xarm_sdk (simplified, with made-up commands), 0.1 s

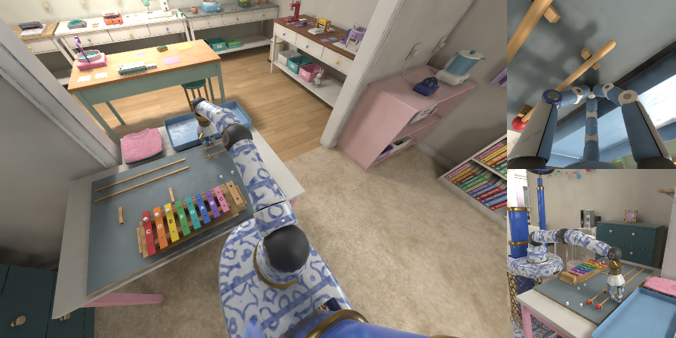R 746 16 31, 15 1 -99, 93 34 14, 8, tips 0 -12 146, 10 5 146, -11 7 146. Base. Camera 6 117 720, 53 -27 -80, -46 -89 0
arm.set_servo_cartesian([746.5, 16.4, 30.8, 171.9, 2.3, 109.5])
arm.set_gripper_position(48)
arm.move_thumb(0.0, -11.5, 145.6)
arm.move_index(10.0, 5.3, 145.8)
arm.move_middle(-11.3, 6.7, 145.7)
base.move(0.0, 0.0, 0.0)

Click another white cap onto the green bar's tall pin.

arm.set_servo_cartesian([746.6, 16.5, 34.4, 171.9, 2.3, 109.5])
arm.set_gripper_position(0)
arm.move_thumb(0.0, 1.5, 138.2)
arm.move_index(-7.2, -4.0, 134.5)
arm.move_middle(5.9, -3.4, 134.3)
